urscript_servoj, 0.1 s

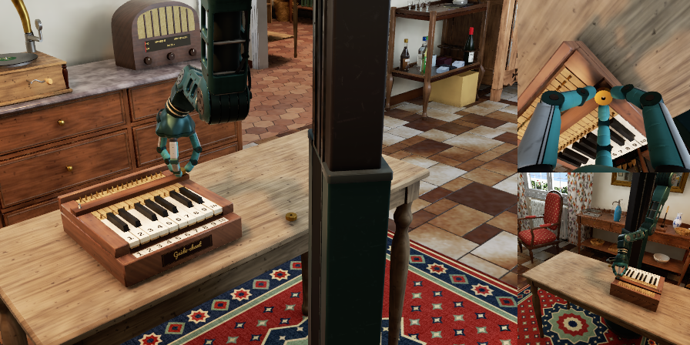R joints 75 8 83 27 -61 134, 224 -374 115, -1 0 -100, -81 59 1, 25, tips 0 -22 152, 18 10 152, -17 10 152. Torso joints 835. Base. Camera 93 971 680, -5 -92 -40, -100 6 -3
servoj([1.3126, 0.1406, 1.4483, 0.4749, -1.0692, 2.3416])
rq_move(212)
set_thumb([0.000, -0.022, 0.152])
set_index([0.018, 0.010, 0.152])
set_middle([-0.017, 0.010, 0.152])
set_torso([0.835])
set_base([0.000, 0.000, 0.0000])

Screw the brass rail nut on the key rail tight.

servoj([1.3718, 0.2309, 1.3327, 0.6671, -1.3509, 1.8315])
rq_move(206)
set_thumb([0.000, -0.023, 0.152])
set_index([0.018, 0.011, 0.151])
set_middle([-0.019, 0.011, 0.152])
set_base([0.000, 0.000, -0.0002])
